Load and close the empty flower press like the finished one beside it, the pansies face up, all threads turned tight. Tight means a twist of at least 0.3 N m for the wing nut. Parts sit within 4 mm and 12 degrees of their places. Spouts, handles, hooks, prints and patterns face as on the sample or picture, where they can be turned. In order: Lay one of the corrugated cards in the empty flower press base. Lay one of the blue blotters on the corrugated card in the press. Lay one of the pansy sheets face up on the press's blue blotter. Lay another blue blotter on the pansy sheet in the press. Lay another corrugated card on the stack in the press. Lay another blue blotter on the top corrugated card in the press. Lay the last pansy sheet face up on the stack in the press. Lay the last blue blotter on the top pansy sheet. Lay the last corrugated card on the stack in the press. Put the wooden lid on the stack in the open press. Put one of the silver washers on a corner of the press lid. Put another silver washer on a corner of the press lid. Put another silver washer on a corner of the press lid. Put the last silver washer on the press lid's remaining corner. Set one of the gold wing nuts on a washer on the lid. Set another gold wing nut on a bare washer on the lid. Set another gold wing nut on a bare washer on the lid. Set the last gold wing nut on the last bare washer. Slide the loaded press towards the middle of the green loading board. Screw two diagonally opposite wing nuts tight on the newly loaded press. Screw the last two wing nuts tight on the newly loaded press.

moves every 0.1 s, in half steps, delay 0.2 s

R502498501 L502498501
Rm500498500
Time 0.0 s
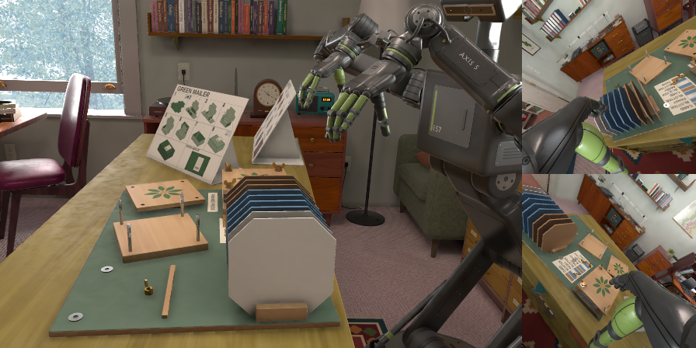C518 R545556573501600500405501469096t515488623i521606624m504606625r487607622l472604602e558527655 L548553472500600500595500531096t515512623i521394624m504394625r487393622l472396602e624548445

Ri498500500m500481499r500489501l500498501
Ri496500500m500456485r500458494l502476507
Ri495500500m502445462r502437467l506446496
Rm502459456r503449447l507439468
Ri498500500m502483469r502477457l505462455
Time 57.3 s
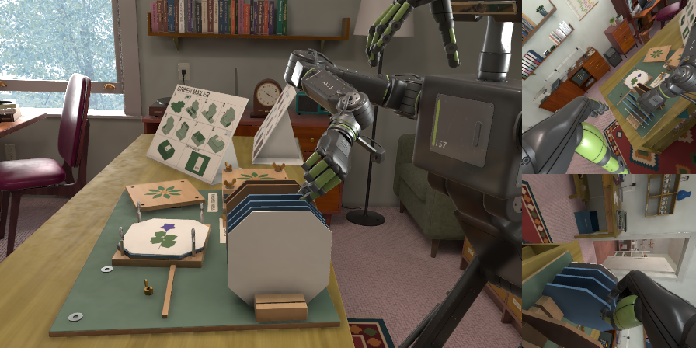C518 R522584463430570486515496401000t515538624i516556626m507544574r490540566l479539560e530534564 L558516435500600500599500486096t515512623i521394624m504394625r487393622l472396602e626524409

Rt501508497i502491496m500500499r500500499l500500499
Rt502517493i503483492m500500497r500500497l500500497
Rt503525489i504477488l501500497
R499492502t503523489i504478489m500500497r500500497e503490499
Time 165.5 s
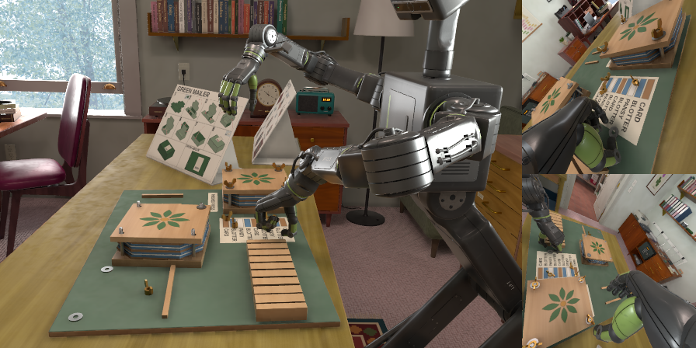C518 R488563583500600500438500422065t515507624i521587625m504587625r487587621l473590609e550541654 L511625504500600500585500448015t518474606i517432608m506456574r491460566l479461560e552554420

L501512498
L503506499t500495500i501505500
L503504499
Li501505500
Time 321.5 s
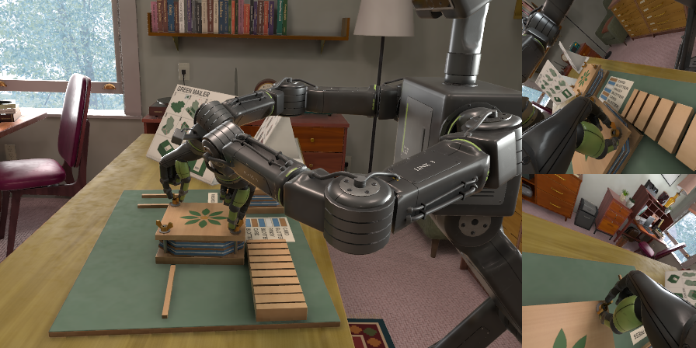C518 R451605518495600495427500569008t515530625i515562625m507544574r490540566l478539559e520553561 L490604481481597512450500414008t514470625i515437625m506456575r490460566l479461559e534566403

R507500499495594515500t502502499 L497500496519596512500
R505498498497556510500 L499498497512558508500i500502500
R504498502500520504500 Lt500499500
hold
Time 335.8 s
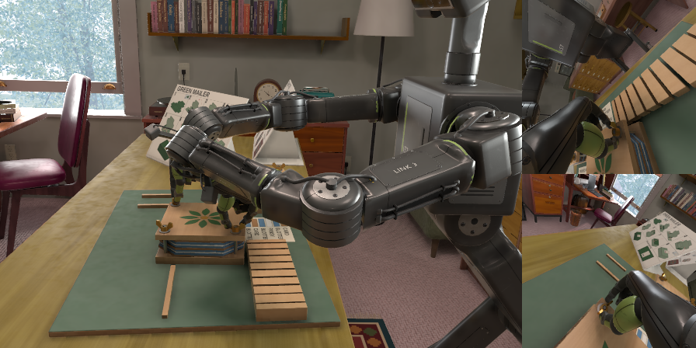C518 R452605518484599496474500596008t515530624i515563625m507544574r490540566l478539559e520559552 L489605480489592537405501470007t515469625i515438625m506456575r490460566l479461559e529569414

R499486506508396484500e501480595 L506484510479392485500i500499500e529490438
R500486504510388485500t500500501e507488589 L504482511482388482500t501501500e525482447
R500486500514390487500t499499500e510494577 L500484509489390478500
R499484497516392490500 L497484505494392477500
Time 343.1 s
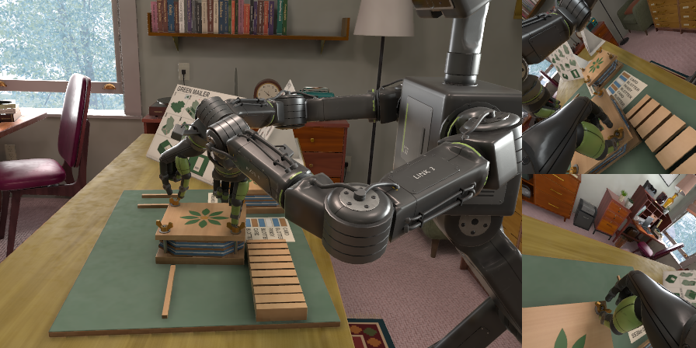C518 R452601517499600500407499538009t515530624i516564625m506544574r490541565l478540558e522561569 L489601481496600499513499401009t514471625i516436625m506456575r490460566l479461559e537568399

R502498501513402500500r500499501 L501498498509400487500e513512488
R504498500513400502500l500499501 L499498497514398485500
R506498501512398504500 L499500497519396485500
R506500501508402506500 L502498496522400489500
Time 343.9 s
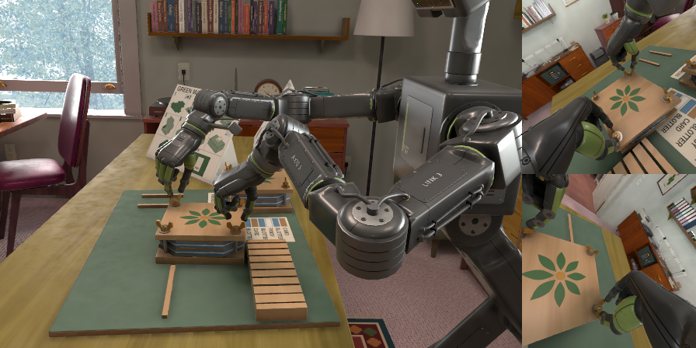C518 R452601517485598510445500417009t515530624i515564625m506544574r490540566l478539560e526562583 L489600481501597523600500494009t515471625i516436625m506456575r490460566l479461559e540572396

R504498502502422510500 L506500501513422505500
R504498502500432509500 L506500501507434504500
R505498503498438508500 L506500501505440503500e474512561
R505498503498446508500 L505498503504446502500e467472546
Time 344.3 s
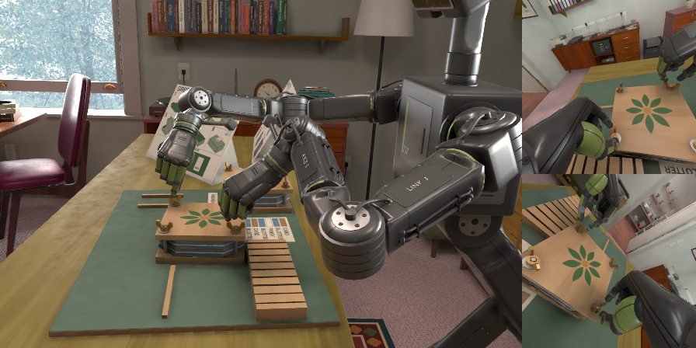C518 R452601517475597498508500400009t515530624i515564625m506544574r490540566l478539560e524564576 L490600480479593530582500557009t515471625i516436625m506456575r490460566l479461559e534578408

R504496502500468504500 L504498502501468503500e476460521
hold
R503498499
L503498499
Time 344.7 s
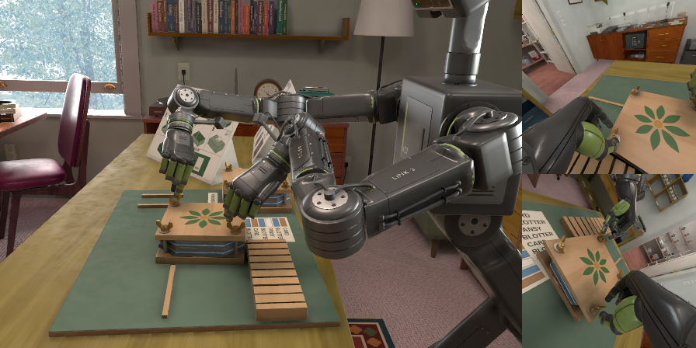C518 R452601517473596490533500406009t515530624i515564625m506544574r490540566l478539560e522562570 L490600480470592525565500576009t515471625i516436625m506456575r490460566l479461559e530574414

hold
hold
R501512503500502500500 L502512501e501498498
R501532503500504500500i500499500 L504534502t501498500e502496492
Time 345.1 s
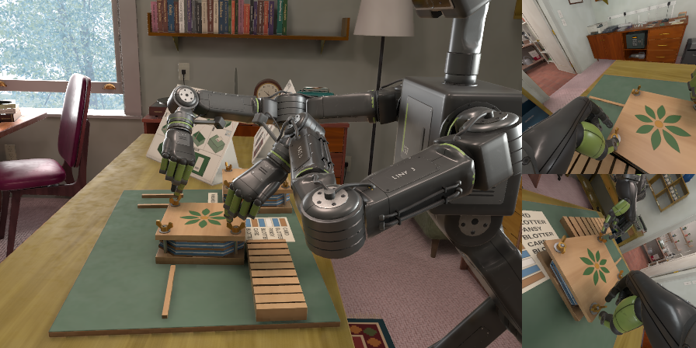C518 R452601517473596491533500406009t515530624i515564625m506544574r490540566l478539560e522562570 L490600480470592525565500576009t515471625i516436625m506456575r490460566l479461559e530574414

R501534503501524498500t500505499i500495499 L501534498500520500500t501494499i500504499m500500499e511490470
R501518498501556494500t502519494i503481493m500500497r500501498l501501498 L499516497499552497500t502481494i502517494m500500497r500500498l500500498e525482438
R502500496500578491500t501507498i501493498m500500499r500500499l501501500e518508554 L499500497494576495500t501493498i501506499m500500499r500500499l501500500e532472424
R501498498499586488500t502517494i503482493m500500497r500500498l500501498 L498496499488586494500t502481493i503516494m500500498r500499498l500500498
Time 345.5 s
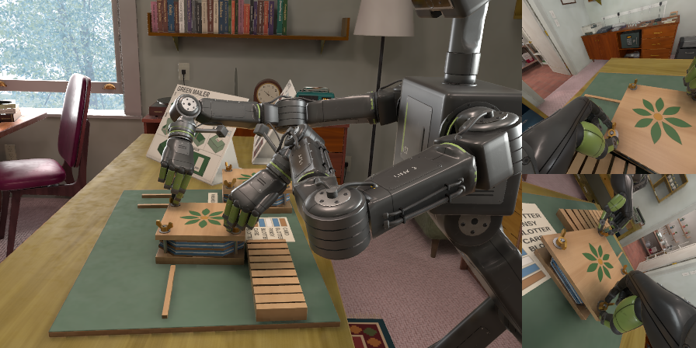C518 R451607518474597497513500401003t515534623i516560625m506544574r490540566l478539559e524566574 L489606481476593529577500563004t516467624i516440624m506456573r490460566l479461559e533572407

R501496498498590490500t505529487i506471486m500500497r500500497l500500497 L496494500483590494500t502470486i505527487m500500497r500500497l500500497
R500498500496590491500t506532485i507469483e508502520 L495496502481590497500t502470486i505528486l501500497
R498498499493590492500i506469484m500500497r500500497l501501498e505526498 L496496503479592501500t502471487m500500497r500500497l501499498e516464468
R498498499492568494500t506528487i506472486m500500497r500500497l501501498e503534486 L497494501486568502500t502473488i504525488m500500497r500500497l501499498e508464479
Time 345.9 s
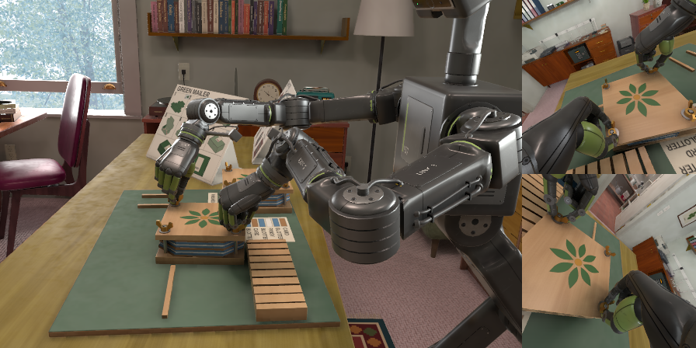C518 R451607517484598509451500413001t514535623i516559624m507544570r490540562l479540556e527566582 L489606480499597526600500504002t516465623i517441624m506456570r490460562l479461556e539566395

R500498500496532495500t506525489i505475488m500500497l501501498 L500494500495532502500t502475490i503523490m500500497l500500498
R501500503500508500500t506521492i504479491m500500497r500501497l500500498 L500496500t502478491i503520491m500500497r500500497l500500498
Rt504511496i503483493m500500497l500500498 Lt502480493i502518493m500500497l500500498
R504502502500500500500t503508498i502487495m500500497r500501497l500500498 Lt502489496i498510496m500500497r500499497l500499498
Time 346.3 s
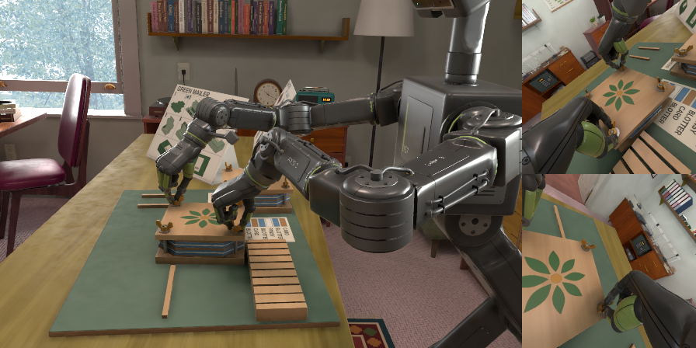C518 R451606517490599510427500432000t513540621i516557624m507544567r490541559l479541554e527570581 L489606480505598518596500474001t515465623i519441625m506456567r491460559l479460553e540561393

Rt503505499i502490496m500500497l500501498 Lt502488496m500500497
R501502503494526495500t503502500i501492498m500501498r500501498 L501496503491524504500t502488496m500499498l500499499
R502504505483570489500t503501500i501495499 L502496505479562510500t502486495i501513495r499499499l500499499
R502504505480596490500t503500500i501497499r500501499 L502496505476586512500t503483494i503516494e495472502
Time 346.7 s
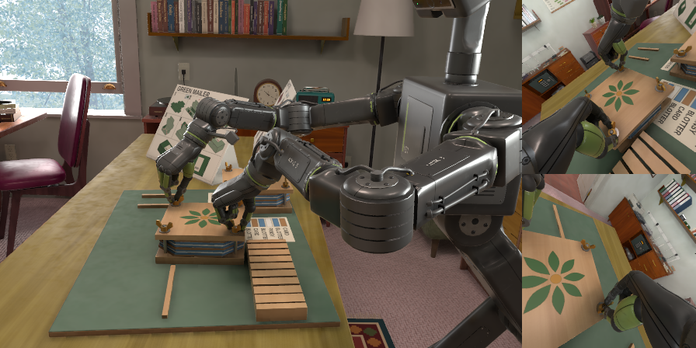C518 R451606517492599509422500438000t513540622i516557624m507544563r490542557l478541551e527570581 L489606481505599516594500467003t515466624i516440624m507456563r491459557l479459551e540561393

R503504504488600494500t503498501i500498499 L504496506485590512500t501484495i503515495r499498499
R504504502495586497500t503496501i500500499m500500501r500500501l500500501 L503496504493588510500e496490503
R504504500498552499500t503497501i500499500m500499502r500500502 L504496502495586509500t501481493i503517493
R504504500500518500500t503501500i500496499 L501496503497582510500
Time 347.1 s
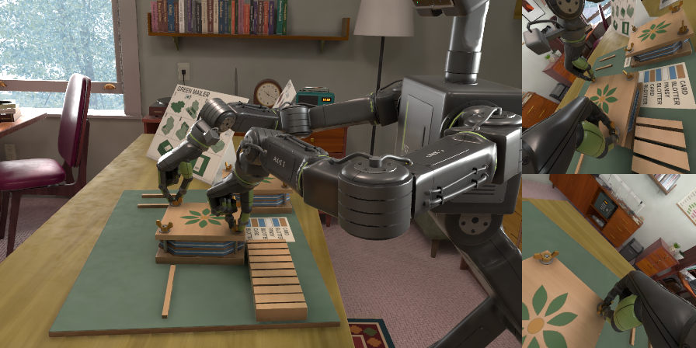C518 R451606518500600501400500501000t513539622i516557624m507545563r490542556l478542551e525571575 L489606481502600501556500417003t517465624i517440625m507455563r490457556l478458551e539557393

Rt503506499i501490497m500500501r499500500 L501496503499556506500t500487496i501512496
Rt503508497i502488495m500501499r499501499 L501496503500524504500t499492497i500507497
Rt503506498i501491496l501500499 Lt498490497i500509497
Rt503505499i501493498r500501499 L502496501t498489496i501510496
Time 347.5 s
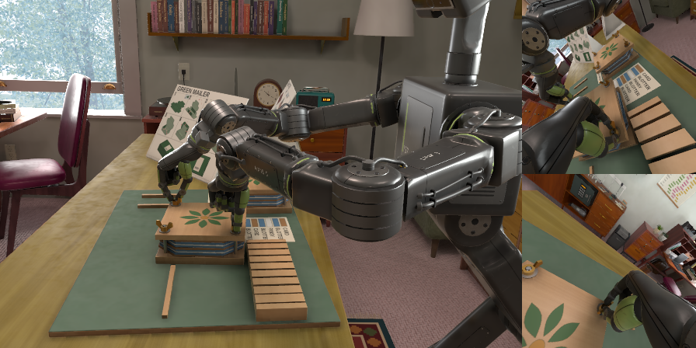C518 R451606518499600501400499509000t513539622i516556624m507544565r490542557l478542552e525571573 L489606481497600500520500402003t517466624i516440625m507455563r490457556l478458551e537558396

R504506502501502498500t503504499i501495499m500500499l500500499 L502496501500502500500t499484495i502514495
R505506503498532499500i501496499r500500499 L502496501499532497500t500482493i503517493e489530521
R507506504494572499500t502502500i500498500 L502496501498572495500t500481493i503518493e470544554
R506506501490598502500t502499500i499500500m500500501 L501498503500598496500
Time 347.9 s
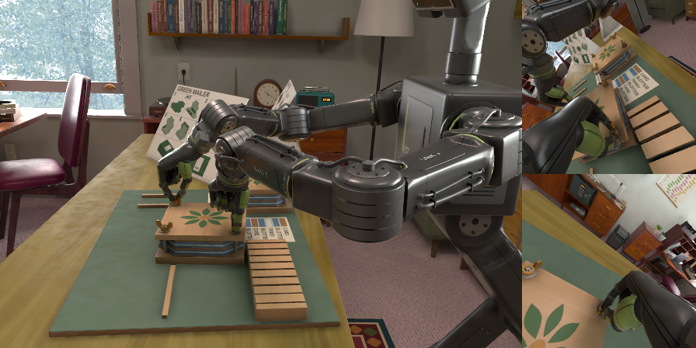C518 R451606518499600500402499518000t513539622i517554624m507545563r490543556l478542551e524571572 L489606481497600500510500400003t517465624i516440624m507455563r490457556l478458551e536561397

R508506502487608507500t502498501i499502501m500500502r500499502l501500501 L500498504501610498500t499483494
R510506503489588508500t503497501i499503501m500499503r500499503l501499503 L502496505500588500500
R508506502494546504500t504496502m500499504r500499504 L503496504500544500500t497483494i503517494
Rt505496502i499505501m499499504r500499503l501499503
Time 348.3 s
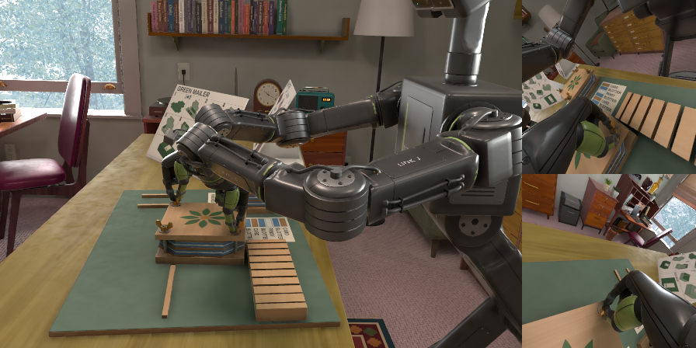C518 R451606518492599494436499577000t510539622i517553624m507545565r490542558l478541552e522572557 L489606481500600501443501418002t520465624i516441624m507455563r490457556l478458551e528565414

Rm499500504r500499503l501499503 Lt493484494i503516494
Rr500499503 Lt492486495i503515494
R506504501503486495500t506495502i499505501m500500502 Lt491488496i502513495
R506500501506460492500t506493502i498507501m500500502r500500502l500500502 Lt491489496i502513496
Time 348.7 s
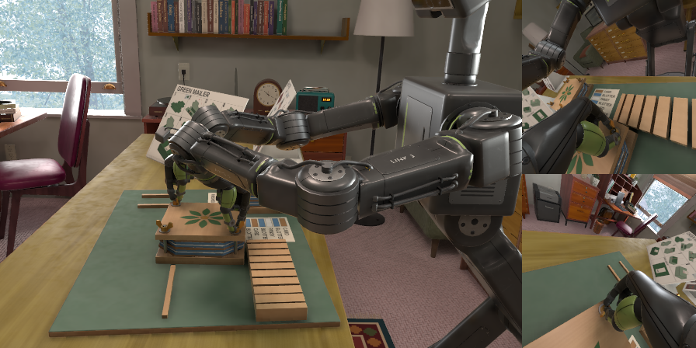C518 R451606518491599494441499581000t509540622i517554624m506544570r490541562l479540556e522572556 L489606481500600501439501420002t521465624i516440625m507455563r490457556l478458551e527564415

R504500502506450492500t505490503i498509502m500499503r500500502 Li502512496
R504502502505458494500t503490502i498508502m500500503r500500502l500500502e502496530 Lt495489496
R503506499503474495500t502490502i499506501r500500502l500500502 Lt497490497i502510497
R500506500t502492501i500502500m500500501 Li502509497
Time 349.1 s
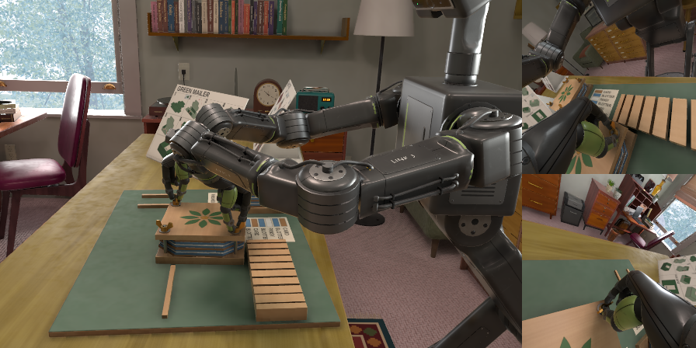C518 R451606518496600496422499562000t513537623i516561625m506543572r490541564l479540558e523572561 L489606481500600500439500421003t515466624i516441625m507455563r490457556l478458551e527564415

R502504501500498500500t501497500i500501500m500500501 Lt497491497
Rt500501500 Li501508497
Lt497492498
hold
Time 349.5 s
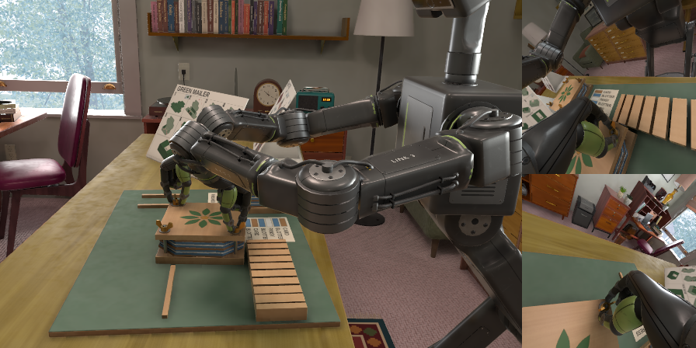C518 R452607518498600497417500556011t515528624i515564625m506544574r490541566l478539559e523572563 L489606481501600500439501421003t515466624i516440625m507455563r490457556l478458551e527564415

Lt498490497i501509497
hold
R502498501500502500500t500502500i500498500 Lt498491497
R501498503497514501500t500511497i501490497m500500499r500500499l501500499 Li501508497
R503498504495530504500t500503500i500496500m500499500r500499500l501500500 L501498503503506504500i501508498
R504498502494560508500t501513496i502488496m500500498r500500499l500500499 L503498499519534521500
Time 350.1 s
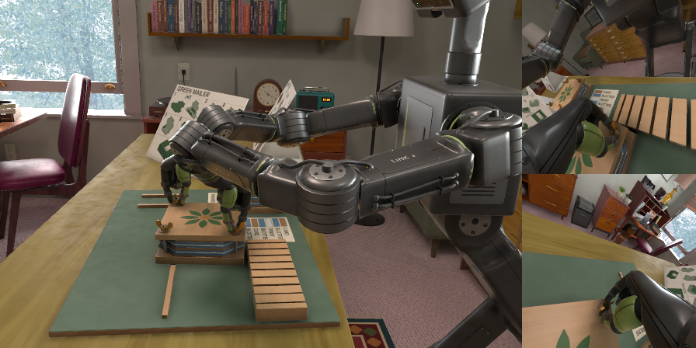C518 R452607518498600497418500558008t515531624i515563626m506544574r490541566l478540559e523572563 L489606481501600500439500421003t515466624i516441625m507455563r490457556l478458551e527564415

R505498503491588513500t503523491i504479491m500500497r500500497l500500497 L505498496536564534500t498490497i502510497
R507498499492602516500t504527489i504477489m500500497e496482411 L503498495536578527500i502509497
R507498499495596515500t505523491i503480491m500500497r500500497e496458411 L499498497522576514500t496492498i501508498e484494537
R504498500497560510500t507521493i502481492m500500497r500500497l501501498 L499498502509548505500t497494498i501507498
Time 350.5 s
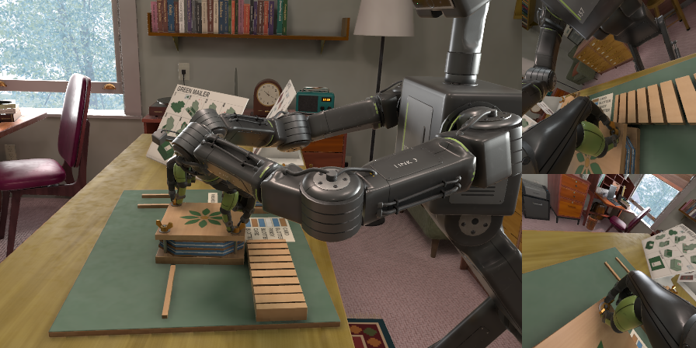C518 R452607518488599494457500590002t513534623i517558624m506544572r490540563l479540557e522572553 L489606481488597519417501444003t516466624i516440625m507455563r490457556l478458551e528567413

Rt508518494i500482493m500500497l501501498 L500498504503518504500t497495498i501506498m500500501r500500501l500500501
Rt509517494i501485494m500500497r500500497l501501498 Lt497497499i500505498m500501502r500500502
R503498504500500500500t508513496i499487495m500500497l500500498 Lt497498499i500503499m500501503r500501503l501501502
Rt505509497i501491497 Lt497498499r500501502l500501501
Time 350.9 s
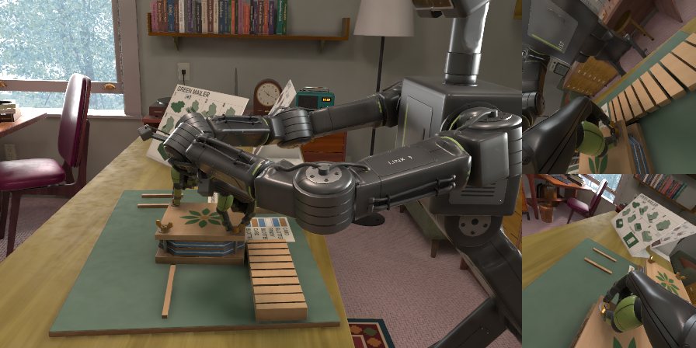C518 R452607518481598499492500600002t513535623i516559625m506543568r490540560l479541554e522567541 L489606481491595528405500470004t516466624i516439625m507455563r490457557l478458551e526566418

R504496502t501503499i500497499m500500501r500500501l500500501 L504496502t499499500i500501500m500499500r500500499
R503492504500492500500t499499500i500501500m500500502e495486511 L504494500498492499500t500501500i500499500m500500498l500499499
R501484503501456494500t500497500i500503500e491482554 L505488503491454495500t500502500i500498500m500500498
R500478504505416487500e491486588 L506480505486410493500m500500499
